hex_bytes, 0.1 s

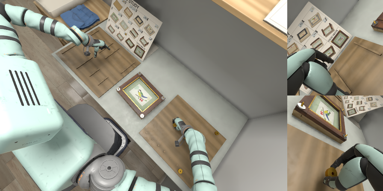R 257 808 120, 0 100 0, -26 0 96, 10, tips 12 23 105, 13 54 105, 5 36 57. L -197 711 546, 0 100 0, -80 0 -60, 60, tips 13 10 103, 13 -89 104, 5 -36 62. Base. Camera 871, 8 93 35, 100 -8 0

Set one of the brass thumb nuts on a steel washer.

87B88D78A800800800FFF8058107FA7FE7EA7FD8008008008008008008008008003FC800800800800800800800800800800800800
